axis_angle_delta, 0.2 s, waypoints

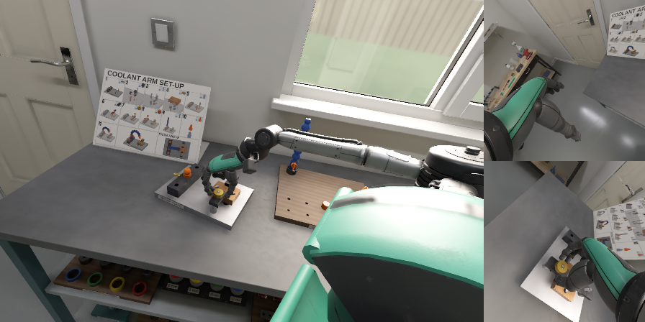R 422 -445 80, -1 -2 -100, 93 36 -1, 33, tips 15 23 124, 24 71 126, 6 71 125, -10 40 66, -21 39 60. L 555 -38 488, 0 0 -100, -100 0 0, 96, tips 15 12 123, 21 -106 124, 4 -106 125, -13 -107 122, -28 -104 102. Base. Head -53 26. Camera 135 -74 487, 45 -72 -53, -79 -60 14

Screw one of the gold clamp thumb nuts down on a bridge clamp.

right position: 0.1 0.1 0.0; rotation: 0.02 0.01 1.00 47.0; gripper: 3.3; thumb: 0.0 -0.1 0.0; middle: 0.0 0.0 0.0; ring: 0.0 0.0 0.0; little: 0.0 0.0 0.0
left position: 0.0 0.0 0.0; rotation: 1.00 -0.05 -0.06 0.1
base: 0.0 0.0 0.0
head: 0.8 -0.4
